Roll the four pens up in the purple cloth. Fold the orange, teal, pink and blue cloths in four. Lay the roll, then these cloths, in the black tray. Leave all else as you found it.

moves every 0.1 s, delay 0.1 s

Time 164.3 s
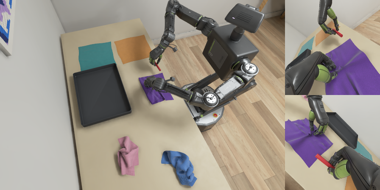C559 R522747471500600500415500448010t515533624i521558625m504557625r487555622l473555609e554690561 L517757424499600503537503407015t515468625i521438626m504438625r487436623l471437610e593714371

Lt500501500
hold
L503499500
L505499501
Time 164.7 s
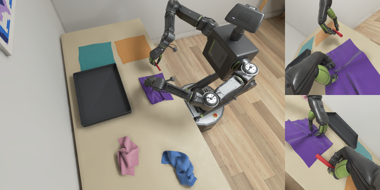C559 R522747471500600500415500448010t515533624i521558625m504557625r487555622l473555609e554690561 L517757424499600503537503407024t515473624i521433625m504434625r487433621l472432610e593714371

L507499502
L509500503
L508503502
L505505501
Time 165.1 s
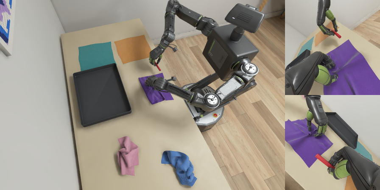C559 R522747471500600500415500448010t515533624i521558625m504557625r487555622l473555609e554690561 L520757425499600503537503407024t515473624i521433625m504434625r487433621l472432610e595714369

L502505500
L501504500
L501502500
hold
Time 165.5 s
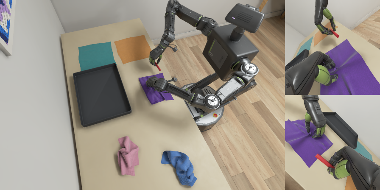C559 R522747471500600500415500448010t515533624i521558625m504557625r487555622l473555609e554690561 L520759425499600503537503407024t515473624i521433625m504434625r487433621l472432610e595715369

hold
L503500500t500497500i500503500m500503500r500503500l500502500
L504500500t501495499i500501500m500501500r500505500l500505500
Lt500495500i500503500m500504500r500504500
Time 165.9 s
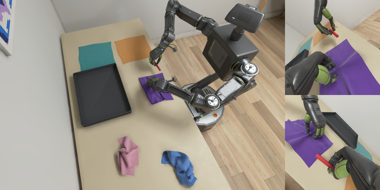C559 R522747471500600500415500448010t515533624i521558625m504557625r487555622l473555609e554690561 L521760425499600503537503407021t515471624i521435625m504435625r487435621l472433610e595716369

Lt500496500i500504500m500504500r500504500
hold
Li499500500m500501500
Lt500493498i500502499m500502499
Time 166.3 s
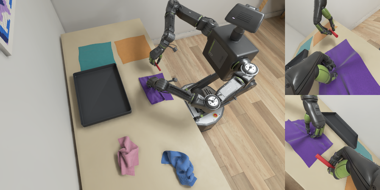C559 R522747471500600500415500448010t515533624i521558625m504557625r487555622l473555609e554690561 L521760425499600503537503407013t515467624i521439625m504439625r487439621l472437610e595716368

Lt500498499i500501500m500501500r500505500l500505500
Lt501495498i500503499m500502499
Lt500499501i500502501m500504501l500506500
Lt500500501i500503500r500505500l500506500
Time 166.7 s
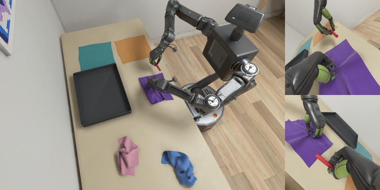C559 R522747471500600500415500448010t515533624i521558625m504557625r487555622l473555609e554690561 L521760425499600503537503407006t516462623i521440625m504441625r487444621l472442610e595716368

Lt499500502i500502501m500504501l500506500
Lt500497501i500504500m500506500r500505500l500506499
Lt500496500i500504500m500506499r500505500l501506499
Lt500494500i500505500m500506500r500505500
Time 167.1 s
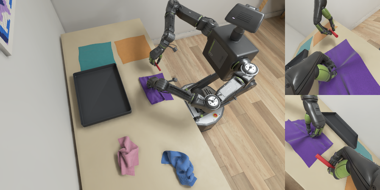C559 R522747471500600500415500448010t515533624i521558625m504557625r487555622l473555609e554690561 L521760425499600503537503407000t515461625i521444625m504448626r487449622l472449609e595716368

Lt500493500i500505500m500506500
Li500506499
Lt500495499i500507499
hold
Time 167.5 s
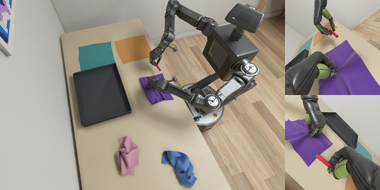C559 R522747471500600500415500448010t515533624i521558625m504557625r487555622l473555609e554690561 L521759425499600503537503407000t515461626i521447626m503450627r487453622l473451609e595716368

Lt501486496m501505497
Lt502479494i499507497m501506497
Lt502476492i499509496m501507496
hold
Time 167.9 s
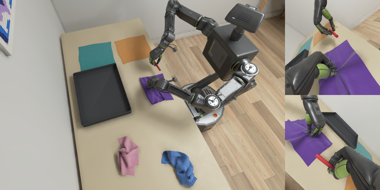C559 R522747471500600500415500448010t515533624i521558625m504557625r487555622l473555609e554690561 L521759425499600503537503407000t515460626i522447626m504450627r487453622l473451609e595716368

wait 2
L501498500
L500496499
L498492499
L497489499
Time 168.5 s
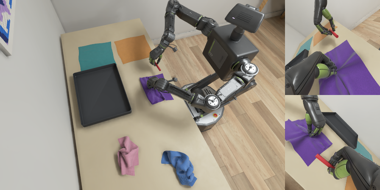C559 R522747471500600500415500448010t515533624i521558625m504557625r487555622l473555609e554690561 L521759425499600502537503407000t515459626i522446626m504449627r487453622l473451609e595715368

Rt501510497 L498488499
L498489499e497490502
L498490499500500500500e498492502
L499493499
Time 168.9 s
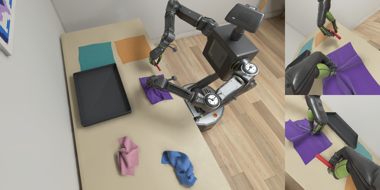C559 R522747471500600500415500448010t515533624i521559625m504557625r487555622l473555609e554690561 L519754425499600503537503407000t515459626i522446626m504449627r487453622l473451609e594712369

L500496499
hold
hold
hold
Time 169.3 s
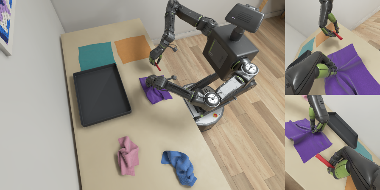C559 R522747471500600500415500448010t515533624i521559625m504557625r487555622l473555609e554690561 L519753425499600503537503407000t515459626i522446626m504449627r487453622l473451609e594712370

R503499492500498500500
R504499483500497500500 L501499500
R506500473500495501500
R507501467499494501500
